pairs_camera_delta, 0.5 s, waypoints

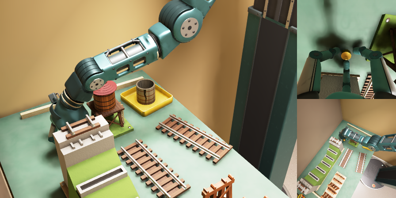R -204 133 1018, 3 80 60, 99 -11 10, 40, tips 0 -29 152, 24 14 152, -25 14 153. Base. Camera 726, -2 -80 -60

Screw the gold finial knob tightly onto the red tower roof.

position x=+0 y=+1 z=+0 rotation rx=+0.0 ry=-0.1 rz=+0.1 grip=-10 thumb thumb_x=+0 thumb_y=+5 thumb_z=+0 index index_x=-4 index_y=-2 index_z=+0 middle middle_x=+5 middle_y=-3 middle_z=+0 | base forward=+0 left=+0 turn_left=+0.0
